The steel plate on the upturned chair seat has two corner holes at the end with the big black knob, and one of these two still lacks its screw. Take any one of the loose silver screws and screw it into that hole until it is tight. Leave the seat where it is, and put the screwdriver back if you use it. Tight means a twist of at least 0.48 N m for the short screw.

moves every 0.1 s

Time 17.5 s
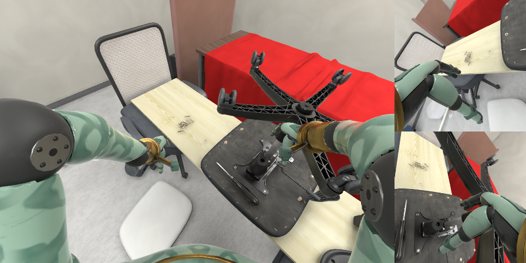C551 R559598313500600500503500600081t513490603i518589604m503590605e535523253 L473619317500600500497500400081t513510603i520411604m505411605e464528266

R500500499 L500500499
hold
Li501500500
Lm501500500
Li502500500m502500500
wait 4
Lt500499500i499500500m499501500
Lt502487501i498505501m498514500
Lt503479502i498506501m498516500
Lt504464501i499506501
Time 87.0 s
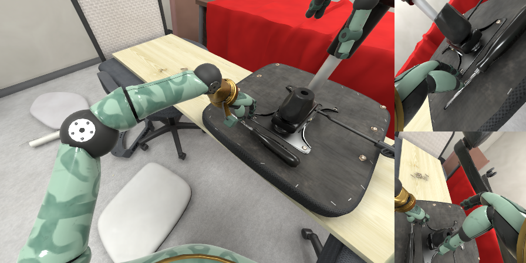C551 R544521310500599514503486599081t513490603i518589604m503590605e535521246 L530587328507600504417508445022t515445594i518424606m503396603e462548285

L499500498
L499500498
hold
hold
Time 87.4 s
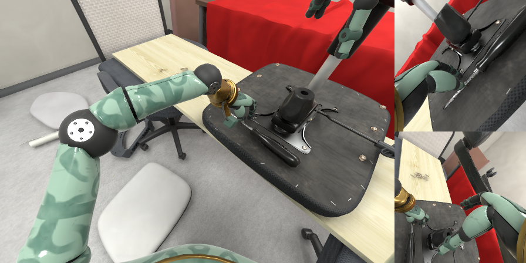C551 R544521310500599514503486599081t513490603i518589604m503590605e535521246 L530587328507600504417508445022t515445594i518424606m503396603e461548285

hold
hold
hold
hold
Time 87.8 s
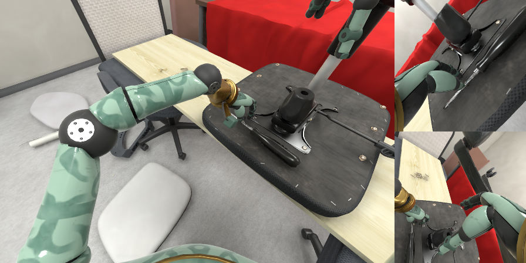C551 R544521310500599514503486599081t513490603i518589604m503590605e535521246 L530587328507600504417508445022t515445594i518424606m503396603e461548285

L499496499
L499492499
L499488500
L498486502
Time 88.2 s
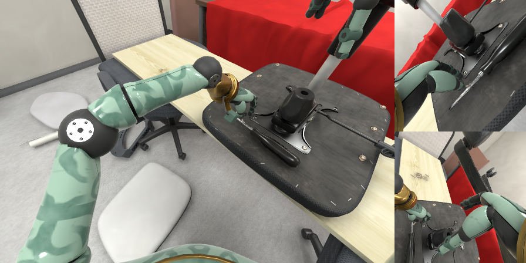C551 R544521309500599514503486599081t513490603i518589604m503590605e535521246 L530582328507600504417508445022t515445594i518424606m503396603e462547284

L497488503
L497491503
L498494502
L498496501
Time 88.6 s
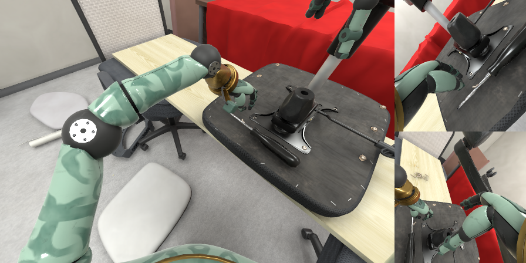C551 R544521310500599514503486599081t513490603i518589604m503590605e535521246 L529579330507600504417508445022t515445594i518424606m503396603e464547284

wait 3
Rm500499500
Ri498500500m500487500
Ri497500500m500460488
Ri496500500m501453471
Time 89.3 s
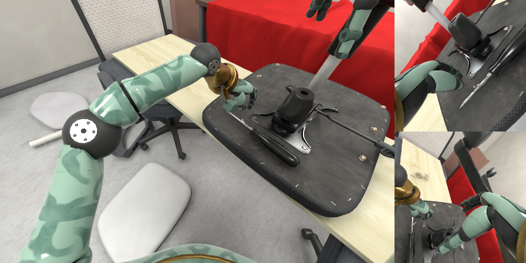C551 R544521310500599514503486599079t513490603i516589604m503574604e535521246 L529579330507600504417508445022t515445594i518424606m503396603e464547284

Rm502463460
Ri498500500m502483468
hold
hold
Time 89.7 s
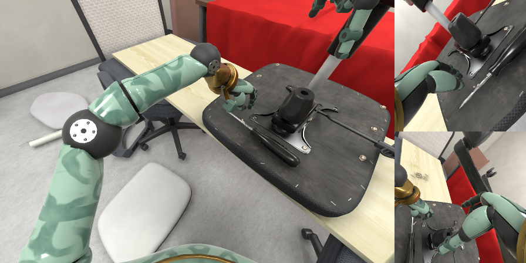C551 R544521310500599514503486599061t513490603i513589604m505538566e535521246 L529579330507600504417508445022t515445594i518424606m503396603e464547284

Rm500499498
R499504502t500507501i499492501 L498499500500500498500t498530510i502507500m502523503
R498512508498499500500t500511498i499489497 L497499501499499495500t497534511i502510500m502526503
R496520514496497500500t500512495i500489495 L495499503498498492500t497530508i502510500
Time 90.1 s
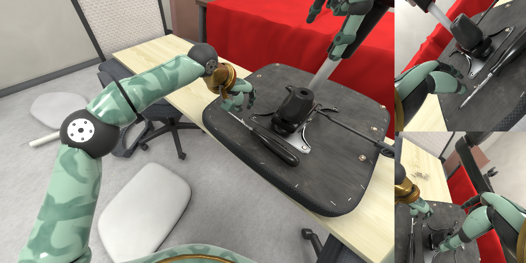C551 R544523311500599512502488599051t513495604i512581605m505536563e534522247 L529578331510599504417511445030t514464602i519429606m505413605e462547284

R495527520494496500500t500512488i500488486 L493499505497498489500i501511500m501511500
R495532522494494500500t500511488i501489489 L492498505496498488500t500518500i500510500m500512500
R495534520495492499500t500511491i500490492 L492498505496498488500t500511500i500506500m500512500
R495535516496491499500t501511496i501490498 L492498505496498487500t500500499i500504500m500512500
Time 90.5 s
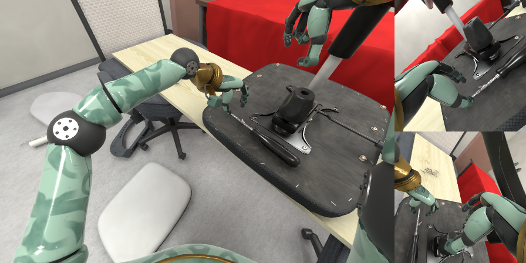C551 R542537320500600503493497600029t513510592i513567592m505536563e534524252 L527577333527596499422522441038t513485605i520441606m505429606e455550286

R495536513498489500500t501510499i501488500 L492498505496498487500t500496500m500512500
R494535510499487500500t501508500i501496500 L492498505497497488500m500506500
R495534508499486499500t500505498i501496498m500500499 L493499505497497488500t500497500m500506500
R495533506500486500500t499497500i500497500m500501500 L493499505496498487500t500497499i500502499m500502499
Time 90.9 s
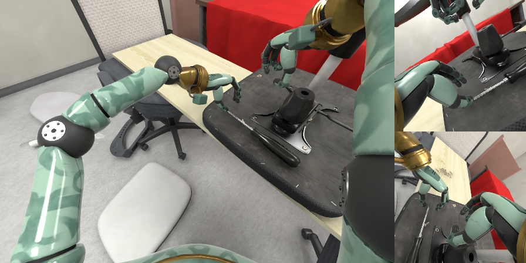C551 R540553326500600500474500597014t514520591i514558591m505536562e533525254 L524576336546589496430533437028t513481605i520442606m505439606e448555287

R495532505500486500500t500504500 L493499505496498487500t501490497i499505498m500505498
R495532505500486500500t500503499i501493498m500500499 L493499505496498488500t500498499i500501499m500502499
R496532505501486500500t501501500i500499500m500499500 L493499505497498488500t500493499i500503500m500504499
R496532505501487500500t501502500i500499500m500499500 L493499505497497487500t501490498i500505499m500506499
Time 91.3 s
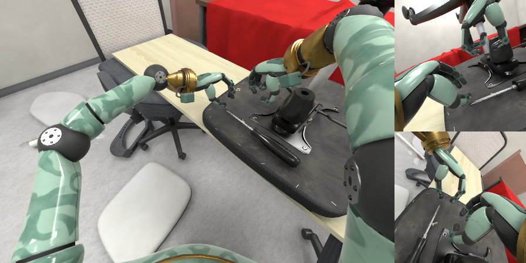C551 R538567328500600501454500589009t514523590i515553590m505536562e536525256 L521576339562578492439542433019t513476603i520445604m505443604e442561288

R495531504500487500500t501507498i501494498m500500499 L494499505496497487500t501488497i499506499m500506498
R496529504500487500500t500502500i500501501m500501500 L494499504496498489500t499507502i500496501m500497501
R497524503500490500500 L495499503498499491500
R498517502500493500500m500500501 L497499502498499493500
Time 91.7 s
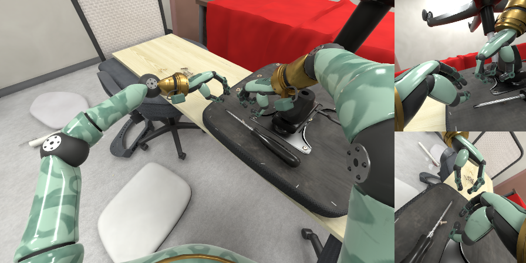C551 R536580331500600500438500579007t514525590i515553591m505537562e541527261 L519575341575566491449548429016t513474604i520445605m505444604e439567288

R498511501500495500500 L498499501499499495500t500505501
R499507500500497500500 L499500500500499497500
hold
L500500498
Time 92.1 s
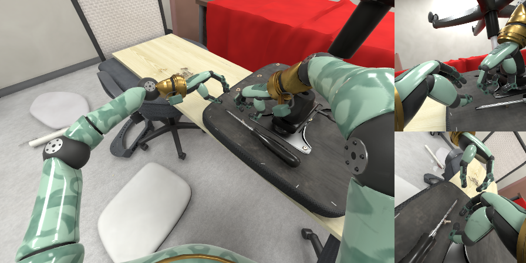C551 R535583331500600500434500575009t514524590i515555592m505536562e542528263 L519574342578562491453550427023t513479605i520443605m505442605e438569289

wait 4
L502500498
hold
hold
hold
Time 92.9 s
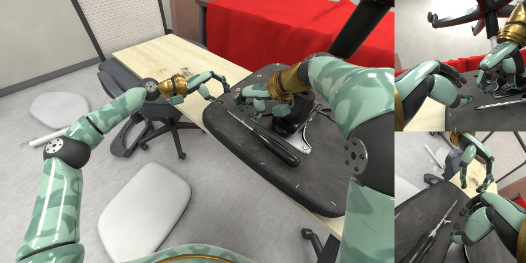C551 R535583331500600500434500575009t514524590i515555592m505536562e542528263 L519575341578562491453550427023t513479605i520443605m505442605e438569289

R500502498
R499505496
R499507496
R499508497
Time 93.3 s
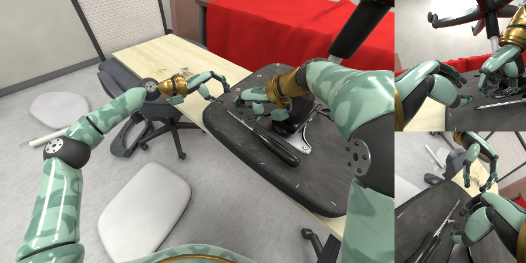C551 R535585330500600500434500575009t514524590i515555592m505536562e542528263 L519575341578562491453550427023t513479605i520443605m505442605e438569289

R500509498
R500508499
R500507499
R500505499
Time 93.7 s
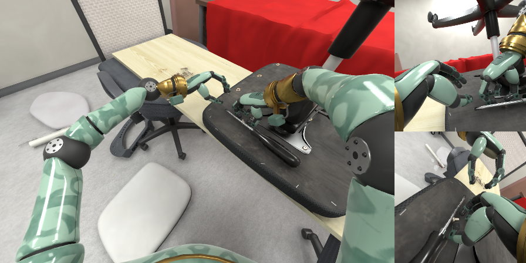C551 R535589330500600500434500575009t514524590i515555592m505536562e542528263 L519575342578562491453550427023t513479605i520443605m505442605e438569289

R500503498
R500502498
hold
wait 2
R501501499
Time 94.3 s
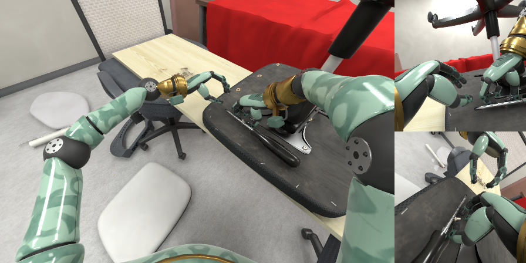C551 R535590330500600500434500575009t514524590i515555592m505536562e543528264 L519575342578562491453550427023t513479605i520443605m505442605e438569289

R501502499
hold
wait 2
Rt500505500i500495500
R499501499
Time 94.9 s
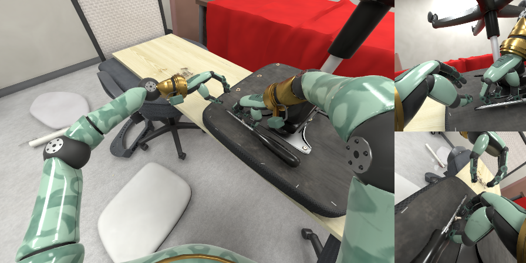C551 R535590330500600500434500575008t514524590i515554592m505536562e543528264 L519575342578562491453550427023t513479605i520443605m505442605e438569289

Ri500495500
Ri501495500
Ri500495500
Rt500497500
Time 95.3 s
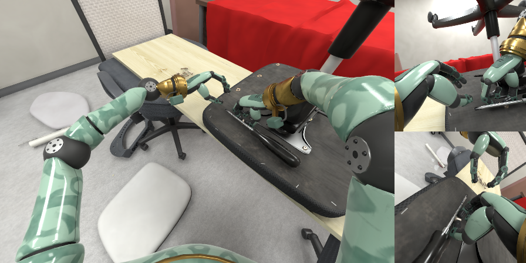C551 R535590330500600500434500575000t514529590i515547591m505536562e543528264 L519575342578562491453550427023t513479605i520443605m505442605e438569289

Rt500496500i500495500
Rt501500500i500499500
Rt501504499i501498499m500500499
R500501499t501506499m500500497
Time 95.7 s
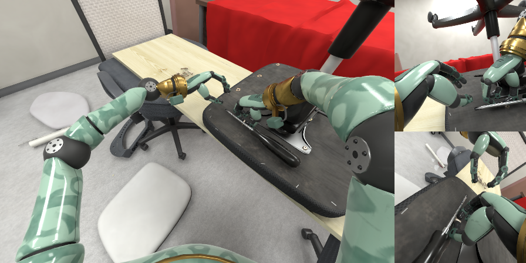C551 R535590330500600500434500575000t515527590i516545591m505536562e543528264 L519575342578562491453550427023t513479605i520443605m505442605e438569289

R500501499i500498499
Rm500500497
Ri500497499m500500497
hold
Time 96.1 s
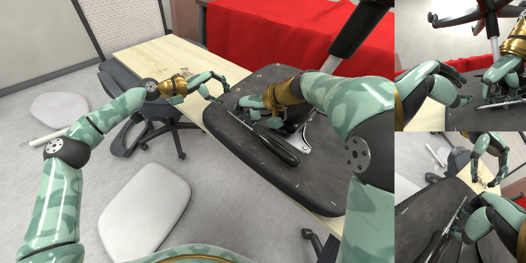C551 R535590330500600500434500575000t515530590i516544591m505536559e543528264 L519575342578562491453550427023t513479605i520443605m505442605e438569289

Rt500503499m500500497
hold
hold
hold
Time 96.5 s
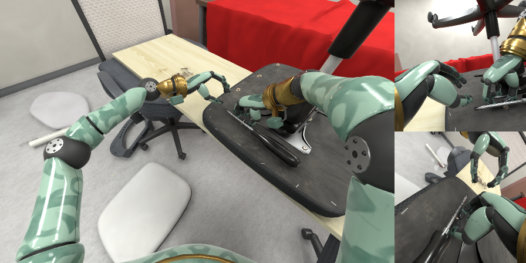C551 R535590330500600500434500575000t515530590i516544591m505536556e543528264 L519575342578562491453550427023t513479605i520443605m505442605e438569289

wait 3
R501500499
R502500500
R503500502
R503499502
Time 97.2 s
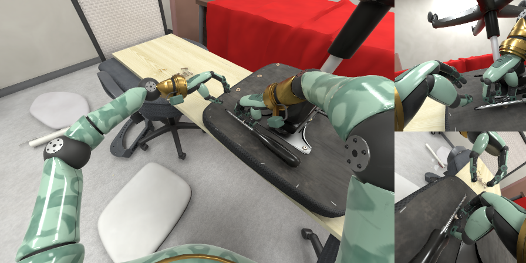C551 R536590331500600500434500575000t515530590i516544591m505536556e543529265 L519575342578562491453550427023t513479605i520443605m505442605e438569289

R502499502
R501497501
R500495500
R500494501
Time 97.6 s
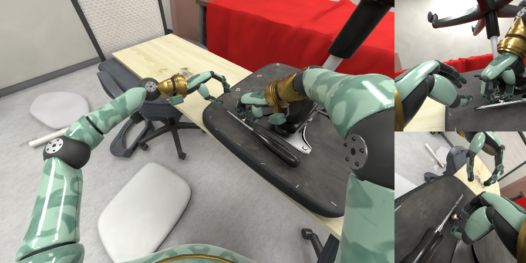C551 R536589332500600500434500575000t515530590i516544591m505536556e543529265 L519575341578562491453550427023t513479605i520443605m505442605e438569289

R500494501
R499496500
R499497500
hold
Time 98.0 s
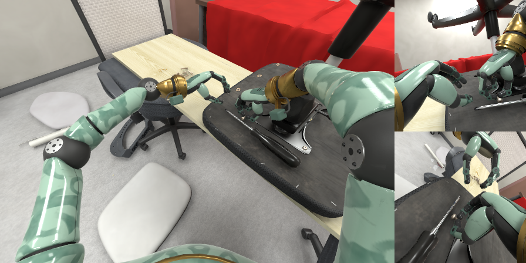C551 R536587333500600500434500575000t515530590i516544591m505536556e543529265 L519575341578562491453550427023t513479605i520443605m505442605e438569289

hold
R500500499
hold
Lt501493500i498493500m498493500
Ri501496498m500501499 Lt503479496i498489500m498492500
hold
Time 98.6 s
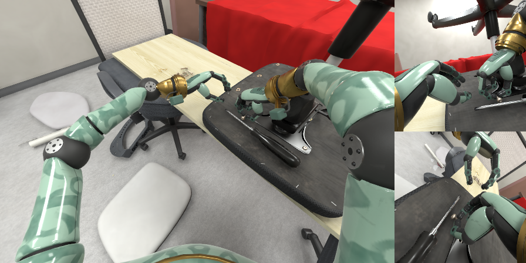C551 R536587333500600500434500575000t515530590i516544591m505537555e543529265 L519575341578562491453550427019t514468604i518435606m504436605e438569289

Li499495500
hold
hold
hold
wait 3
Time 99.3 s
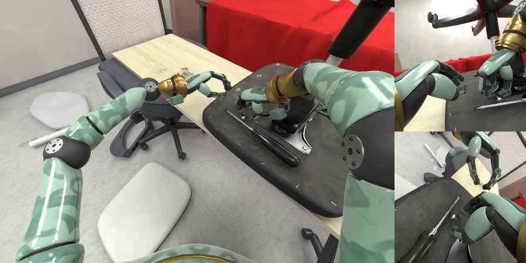C551 R536587333500600500434500575000t515530590i516544591m505537555e543529265 L519575341578562491453550427012t516458601i518432606m503434605e438569289

Le503509502
hold
Le504511502
Le506515503
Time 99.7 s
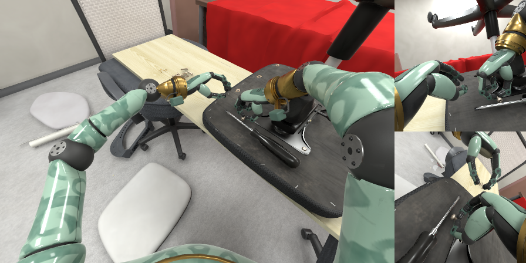C551 R536588333500600500434500575000t515530590i516544591m505537555e543529265 L519575341578562491453550427012t516458601i518432606m503434605e439573289

R500499499501502501500 L501500497497498500500
R501498499501506502500 L502499496494495501500
R502498498501511504500 L504497494492491502500
R502497498502514505500 L505497493490488502500
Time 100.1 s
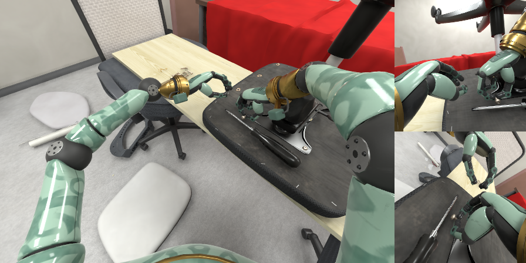C551 R536586333497600501442497581000t515530590i516544591m505537555e543528263 L520574340578562492458543420012t516458601i518433606m503434605e438570288

R502497499502515505500 L505498493488488502500
R502497499501515505500 L505498493487488502500e504471494
R502497499501515505500 L506498493487487502500e508470493
R502498499502515505500 L506497493488487503500e511470492
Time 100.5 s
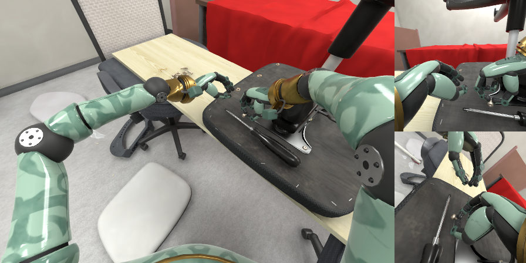C551 R537585333490599504460492591000t515530590i516544591m505537555e541526260 L522573339577563495471528409012t516458601i518433606m503434605e438555285

R502498498503514506500 L505497493488487503500
R502498498503514508500 L506498492487487502500
R502497499504513509500e502498496 L506498493487487502500
R502498499505512509500 L505498493488487502500
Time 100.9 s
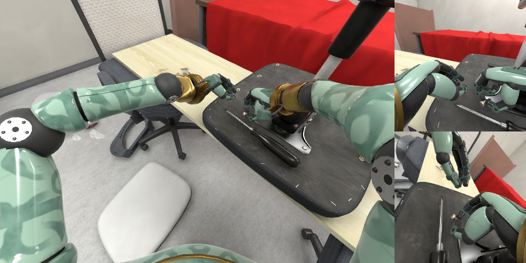C551 R537584333480597513484484597000t515530590i516544591m505537555e541524256 L525572336575566498492507401012t516458601i518433606m503434605e444544281

R502498499505511510500 L505498493488487502500
R501499499505510511500 L506498493488487502500
R501499498506509511500 L506499494488487503500
R501500498507509511500 L506499494488487503500
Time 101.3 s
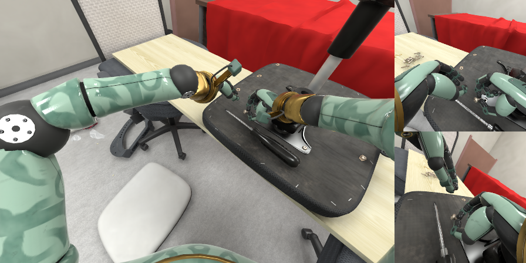C551 R537583333467591525503475597000t515530590i516543591m505537555e549522253 L527572334573568501512488401012t516458601i518433606m503434605e452539278

R501501498507508512500 L506499494488488502500
R500501498507507512500 L505499494488488502500
R500499499508507512500 L505500495488487502500
R501499500509507512500 L505500495488487502500
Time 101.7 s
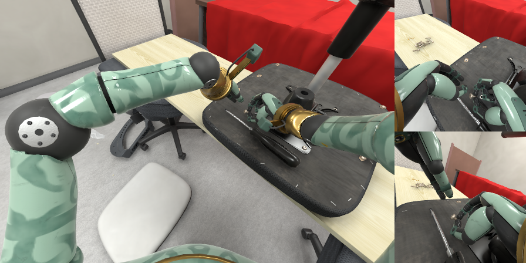C551 R537583333455580539520467592000t515530590i516543591m505537555e546522254 L530572332571571502531471410012t516458601i518433606m503434605e460537277

R501500499509507512500 L506502496488487502500
R501500499508507512500 L507504497488488502500
R501500499507506510500 L507504497490490502500e524514504
R500501499506504508500 L505504498492491502500
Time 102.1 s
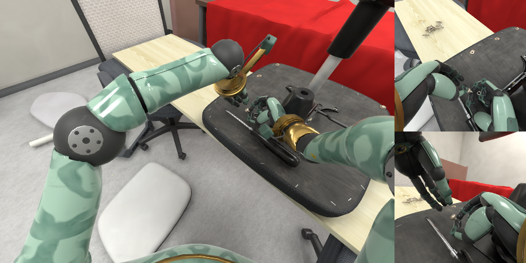C551 R538583334447566553535461585000t515530590i516543591m505537555e542524257 L533573331568573501548457423012t516458601i518433606m503434605e471540277

R499500499505503506500 L502504499494493501500
R499500499503502504500 L501502498496496500500
R498500499501501502500 L500501498
R499500499
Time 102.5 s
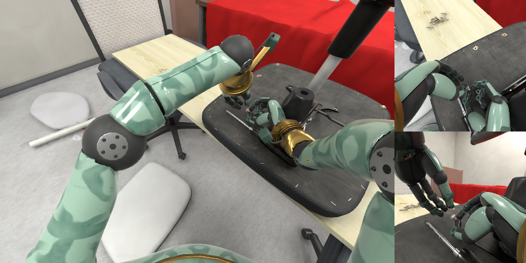C551 R538583334444560558541459582000t515530590i516543591m505537555e542525259 L534574331567574501553452430012t516458601i518433606m503434605e475543277

hold
hold
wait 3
R498499499 L497500499
hold
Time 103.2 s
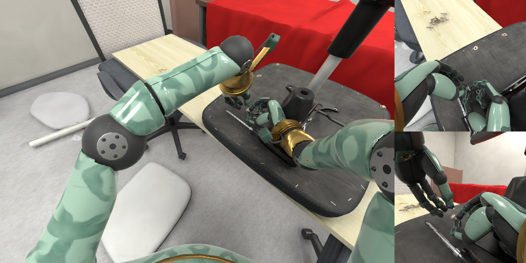C551 R538583334444560558541459582000t515530590i516543591m505537555e542525259 L534574331567574501553453430012t516458601i518433606m503434605e475543277

L498500499
hold
L499500499
L499501499t500499500
L500503498501501498500
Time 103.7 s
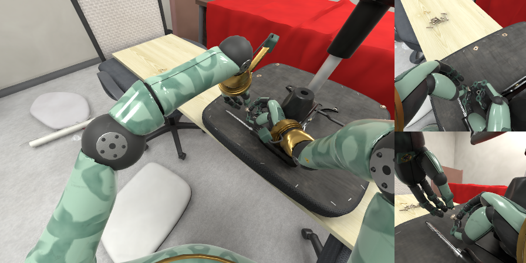C551 R538582334444560558541459582000t515530590i516543591m505537555e542525259 L534574331567574501553453430011t516458601i518433606m503434605e475543277

L501504497502501496500
L502505496502502495500
L503505497501502496500
L503504498
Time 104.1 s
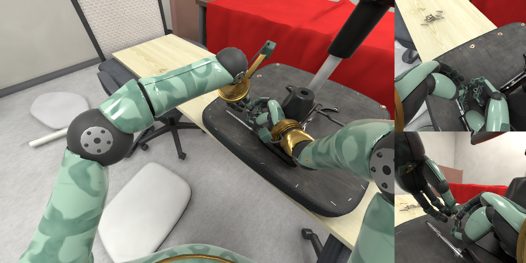C551 R538582334444560558541459582000t515530590i516543591m505537555e542525259 L536576330572570501549451428011t516457601i518433606m503434605e471542278

L503503498
L503503498
L502502498
L501502498
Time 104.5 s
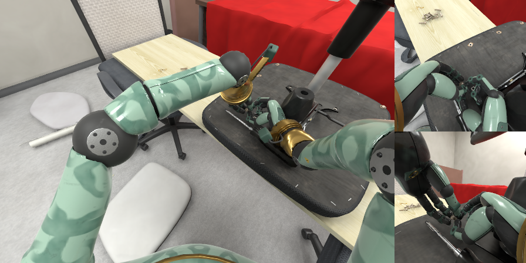C551 R538582334444560558541459582000t515530590i516543591m505537555e542525259 L537577330572570501549451428011t516457601i518433606m503434605e472542278

hold
L500501499
hold
hold
hold
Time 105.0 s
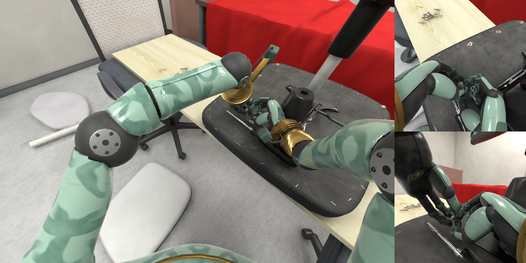C551 R538582334444560558541459582000t515530590i516543591m505537555e542525259 L537578330572570501549451428011t516457601i518433606m503434605e473543278

L499501498
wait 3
Li500503500m500502501
hold
Li500503500
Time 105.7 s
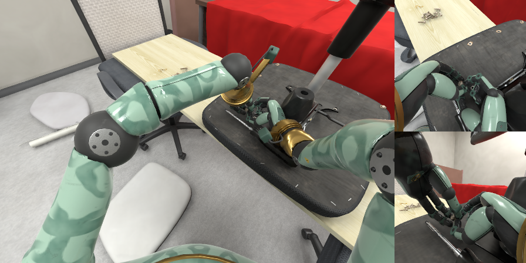C551 R538582334444560558541459582000t515530590i516543591m505537555e542525259 L538578330572570501549451428009t516457601i518434606m503436606e473543278

Li500503500m500502500
Li500503500m500502500
Li500503500m500502500
Li500503500m500502500
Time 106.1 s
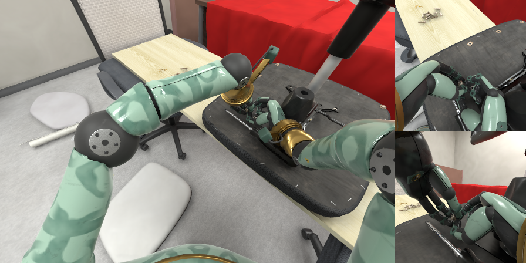C551 R538582334444560558541459582000t515530590i516543591m505537555e542525259 L538578330572570501549451428007t516457601i518437606m503438606e473543278

Li500504500m500502500
R499500500 Lm500503500
L499500499i501503500
Li500502500m500503500
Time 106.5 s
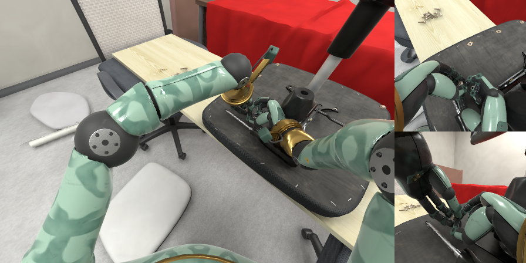C551 R538582334444560558541459582000t515530590i516543591m505537555e542525259 L537578330572570501549451428005t516457601i518438606m503441606e473543278

Li500501500m500503500
Lt499500500i500503499m500502500
Lm500502500
Lm500503500
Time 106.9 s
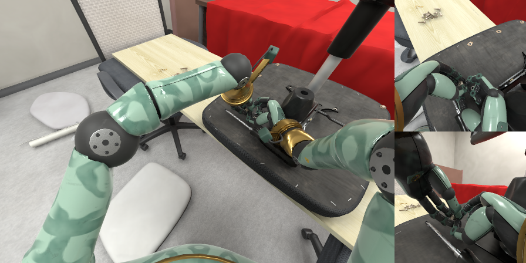C551 R538582334444560558541459582000t515530590i516543591m505537555e542525259 L537578330572570501549451428005t516457601i518438606m503442606e473543278

hold
Lt499500500m500503499
Lm500503499
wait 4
Li499499500m500499500
hold
hold
hold
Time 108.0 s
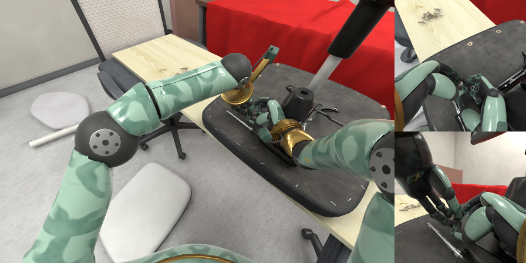C551 R538583334444560558541459582000t515530590i516543591m505537555e542525259 L538578330572570501549451428006t515458601i517437605m503441606e473543278

Li501501500
Lt501500500
Li501502500
Li500501500
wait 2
Rt501501500i500498499
R500500499t500500501i500499500
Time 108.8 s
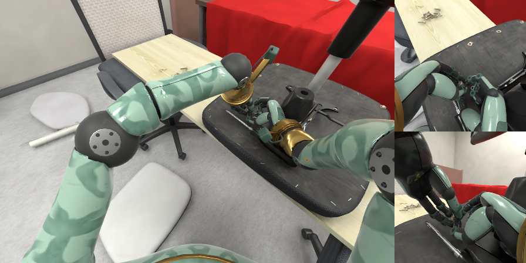C551 R538582334444560558541459582000t515530590i516543591m505537555e542525259 L537578330572570501549451428006t516458601i518437606m503441606e473543278

Rt500498500i500502500
Rt500497500i500503500 Li499501500
Rt500496500i500505500
R499499499t500494501i499508500m500500502
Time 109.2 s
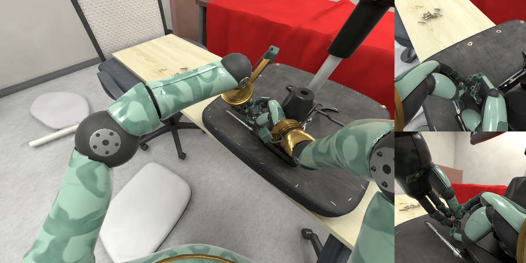C551 R538583334444560558541459582002t515527590i516547591m505537555e542525259 L538578330572570501549451428006t516458601i517438606m503441606e473543278

Rt500494501m500499504
Rt500495500m500500505
R499500499m500500505
Rt499497499m500500504
